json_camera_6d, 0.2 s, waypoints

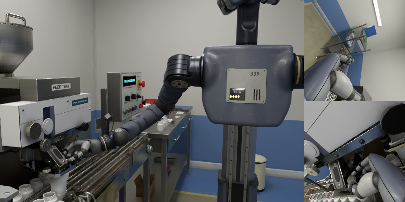R -299 202 907, -38 37 -85, -92 -4 39, 9, tips 13 29 124, 15 62 125, 6 44 69, -9 40 61, -21 40 55. L 217 -297 597, -99 -13 -4, 3 -52 85, 96, tips 15 12 123, 21 -106 124, 4 -106 125, -13 -107 122, -28 -104 102. Camera 1380, 0 -99 -12
{"right": {"position": [-0.299, 0.202, 0.907], "rotation": [-0.116, -0.928, -0.355, -0.918, -0.036, 0.394], "gripper": 0.009, "thumb": [0.013, 0.029, 0.124], "index": [0.015, 0.062, 0.125], "middle": [0.006, 0.044, 0.069], "ring": [-0.009, 0.040, 0.061], "little": [-0.021, 0.040, 0.055]}, "left": {"position": [0.217, -0.297, 0.597], "rotation": [0.129, -0.842, -0.524, 0.034, -0.524, 0.851], "gripper": 0.096, "thumb": [0.015, 0.012, 0.123], "index": [0.021, -0.106, 0.124], "middle": [0.004, -0.106, 0.125], "ring": [-0.013, -0.107, 0.122], "little": [-0.028, -0.104, 0.102]}}

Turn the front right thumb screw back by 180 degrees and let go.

{"right": {"position": [-0.298, 0.203, 0.904], "rotation": [-0.171, -0.929, -0.327, -0.795, -0.066, 0.602], "gripper": 0.000, "thumb": [0.017, 0.050, 0.117], "index": [0.018, 0.043, 0.118], "middle": [0.006, 0.044, 0.067], "ring": [-0.009, 0.040, 0.058], "little": [-0.021, 0.040, 0.054]}, "left": {"position": [0.217, -0.296, 0.595], "rotation": [0.129, -0.841, -0.525, 0.034, -0.526, 0.850], "gripper": 0.096, "thumb": [0.015, 0.012, 0.123], "index": [0.021, -0.106, 0.124], "middle": [0.004, -0.106, 0.125], "ring": [-0.013, -0.107, 0.122], "little": [-0.028, -0.104, 0.102]}}
